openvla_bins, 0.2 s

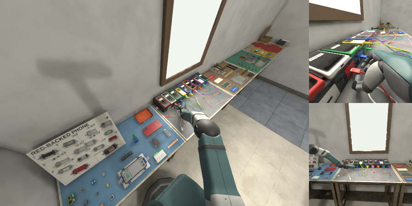R 226 27 1031, -48 1 88, 74 -53 41, 15, tips 17 26 106, 17 69 108, 6 43 76. Base. Head 52 50. Camera 825, 0 -64 -77

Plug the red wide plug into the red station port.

132 132 125 126 129 130 42 128 128 128 128 128 128 129 128 129 128 128 128 128 128
